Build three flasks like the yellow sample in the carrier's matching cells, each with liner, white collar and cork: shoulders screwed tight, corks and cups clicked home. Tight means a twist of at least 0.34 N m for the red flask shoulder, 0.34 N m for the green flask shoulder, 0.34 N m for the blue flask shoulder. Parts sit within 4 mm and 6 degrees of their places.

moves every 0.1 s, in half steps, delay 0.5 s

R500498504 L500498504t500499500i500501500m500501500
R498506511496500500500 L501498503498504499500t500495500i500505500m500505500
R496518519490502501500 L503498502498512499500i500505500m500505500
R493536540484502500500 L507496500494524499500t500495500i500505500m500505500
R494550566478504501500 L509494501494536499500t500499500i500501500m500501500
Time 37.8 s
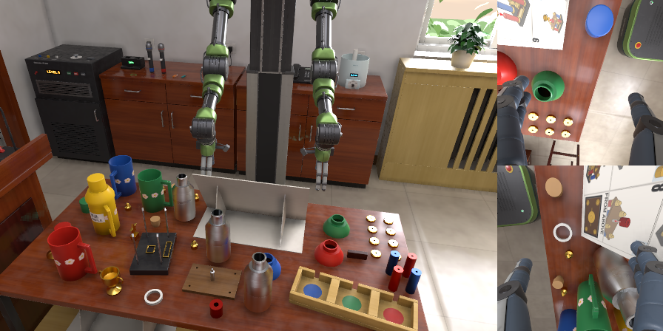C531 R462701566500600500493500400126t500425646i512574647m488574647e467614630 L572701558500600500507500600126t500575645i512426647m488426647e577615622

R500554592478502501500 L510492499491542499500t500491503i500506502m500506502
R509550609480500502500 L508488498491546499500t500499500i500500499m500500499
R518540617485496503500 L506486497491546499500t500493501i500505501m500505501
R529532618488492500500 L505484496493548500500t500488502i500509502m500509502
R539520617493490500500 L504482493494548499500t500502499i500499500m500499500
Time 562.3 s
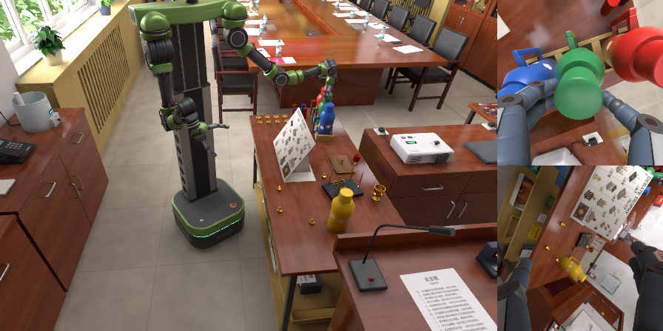C539 R467718568577560522537430561126t500425646i512574647m488574647e397725626 L641743747500600498547502588051t500533645i512465647m488466646e550697712

hold
hold
L497508500
L497516500
L497524500
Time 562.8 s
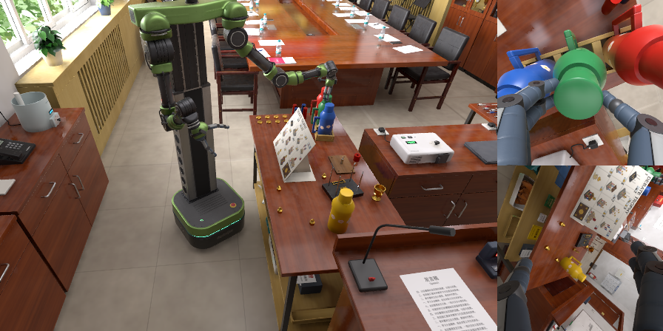C539 R467718568577560522537430561126t500425646i512574647m488574647e397725626 L641746747500600498547502588051t500533645i512465647m488466646e549697711

L497530500
L497530500
L497528500t500467488i500527493m500527493
L497516500
L496506501
L496496501
L496488501
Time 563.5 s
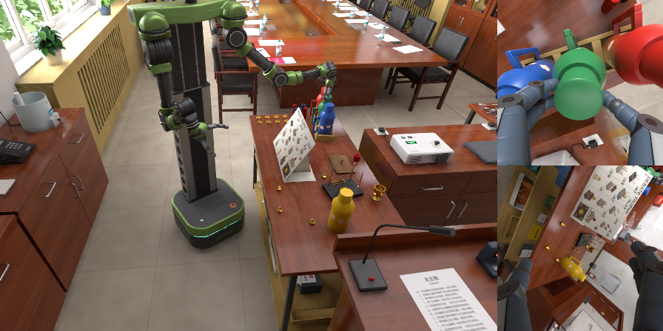C539 R467718568577560522537430561126t500425646i512574647m488574647e397725626 L641747747501600498547501588051t500533645i512466646m488466646e549697711

L497486500
hold
hold
hold
hold
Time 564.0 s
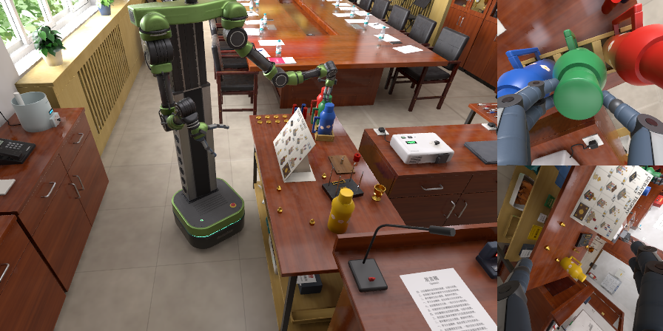C539 R467718568577560522537430561126t500425646i512574647m488574647e397725626 L641747747500600498547502588051t500533644i512465646m488466646e549697711

hold
hold
L496500501t500475492i500521495m500521495
L496504501t500491498i500507499m500507499
L496504501t500501500i500499500m500499500
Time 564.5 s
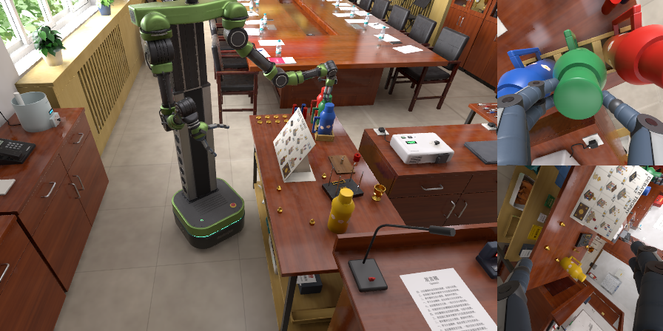C539 R467718568577560522537430561126t500425646i512574647m488574647e397725626 L641746747500600498547502588051t500533644i512465647m488466646e549697711

Lt500502500i500498500m500498500
Lt500503500i500497500m500497500
L497492500t500503500i500496500m500496500
L497472500t500513501i500489500m500488500
L496444499t500513501
L486416497m500492500
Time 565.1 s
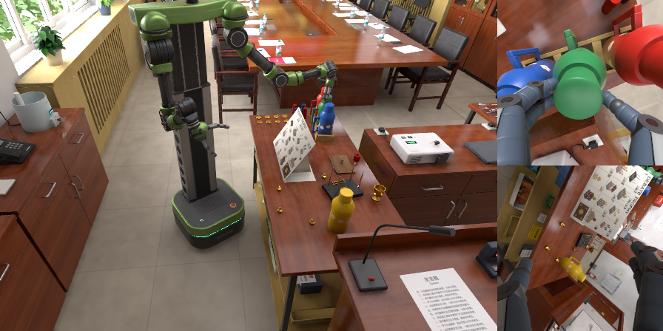C539 R467718568577560522537430561126t500425646i512574647m488574647e397725626 L641747747500600498547502588054t500535644i512463647m488464647e549697711

L473400493
L452398485503500500500
L438410479
L438430479
L448450484
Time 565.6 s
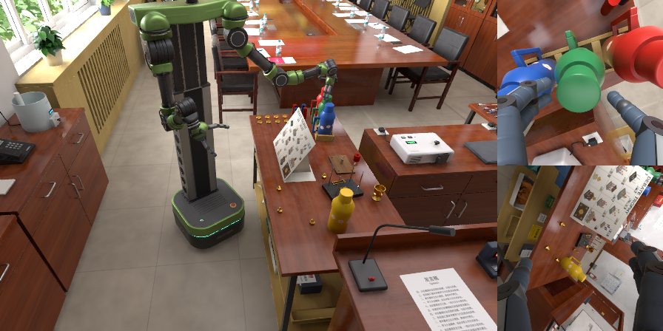C539 R467718568577560522537430561126t500425646i512574647m488574647e397725626 L641742747500600498547502588077t500547645i512453647m488453647e549697711

L468470490
hold
hold
hold
hold
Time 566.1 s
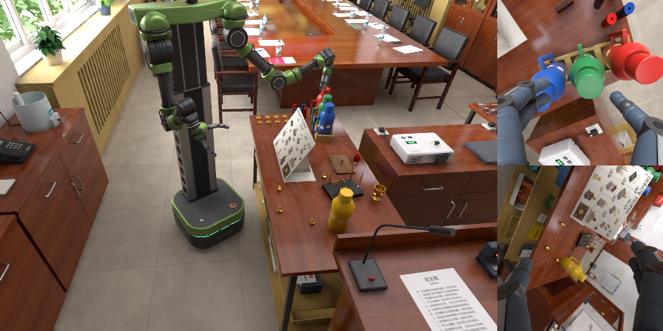C539 R467718568577560522537430561126t500425646i512574647m488574647e397725626 L632724744501600500547500588081t500550645i512452647m488451647e546700710

hold
hold
hold
hold
hold
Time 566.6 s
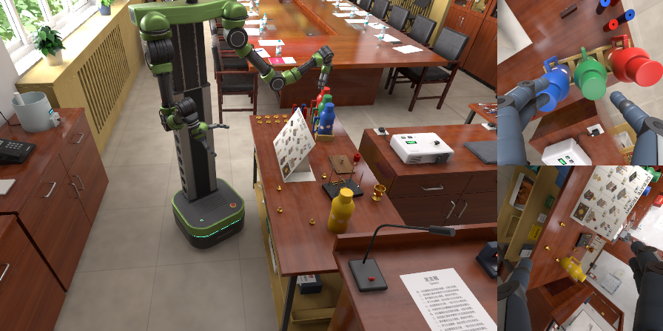C539 R467718568577560522537430561126t500425646i512574647m488574647e397725626 L629721743500600499547500588081t500550645i512452647m488451647e544702709

hold
hold
hold
hold
hold
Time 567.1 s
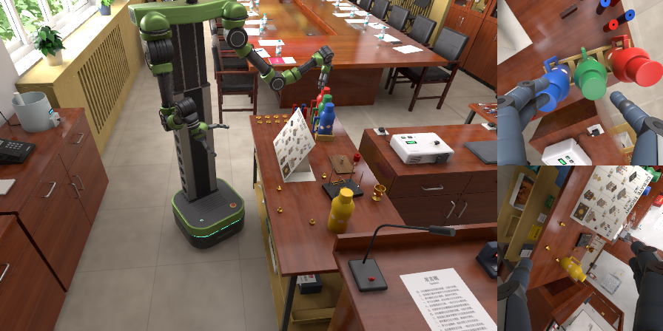C539 R467718568577560522537430561126t500425646i512574647m488574647e397725626 L629721743500600499547500588081t500550645i512452647m488451647e544702709

hold
hold
hold
hold
hold
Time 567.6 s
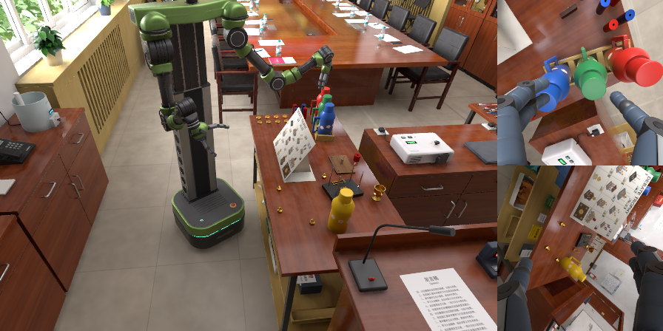C539 R467718568577560522537430561126t500425646i512574647m488574647e397725626 L629721743500600499547501588081t500550645i512452647m488451647e544702709

done
